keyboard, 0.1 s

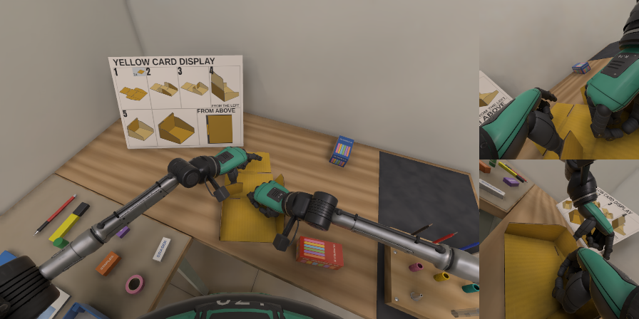R 57 576 282, -13 98 15, -72 -20 67, 0, tips 18 38 106, 19 56 108, 6 43 74, -10 40 66, -22 39 60. L 24 527 376, 39 90 18, -63 40 -66, 72, tips 13 12 123, 15 -105 123, 6 -43 74, -10 -40 66, -21 -39 59. Base. Head 0 49. Camera 575, 0 78 63, 100 0 0

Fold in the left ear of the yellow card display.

R> z2 L> d1 s10 x2 thumb 1 0 0
